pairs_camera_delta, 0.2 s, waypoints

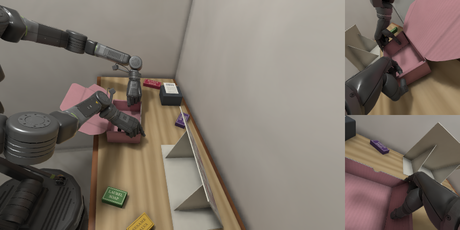R -188 83 860, -4 67 74, 99 11 -4, 69, tips 16 -11 123, 14 104 124, 6 43 73, -10 40 66, -22 39 60. L -231 -53 1010, -20 78 60, -14 -63 77, 1, tips 18 -34 105, 19 -55 108, 7 -45 63, -10 -42 56, -22 -41 51. Base. Camera 716, 19 -74 -65

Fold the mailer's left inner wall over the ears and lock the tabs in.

R: position x=-1 y=+7 z=+2 rotation rx=-1.5 ry=-0.7 rz=-0.3 grip=-5 thumb thumb_x=-3 thumb_y=+4 thumb_z=+0 index index_x=+0 index_y=+0 index_z=+0 middle middle_x=+0 middle_y=+1 middle_z=+2 ring ring_x=+1 ring_y=+0 ring_z=+0 little little_x=+0 little_y=+0 little_z=+0 | L: position x=-5 y=+7 z=+6 rotation rx=+0.2 ry=-0.3 rz=+0.5 grip=-1 thumb thumb_x=+1 thumb_y=-10 thumb_z=-7 index index_x=+3 index_y=+19 index_z=-13 middle middle_x=+0 middle_y=+0 middle_z=+0 ring ring_x=+0 ring_y=+0 ring_z=+0 little little_x=+0 little_y=+0 little_z=+0 | base forward=+0 left=+0 turn_left=+0.0
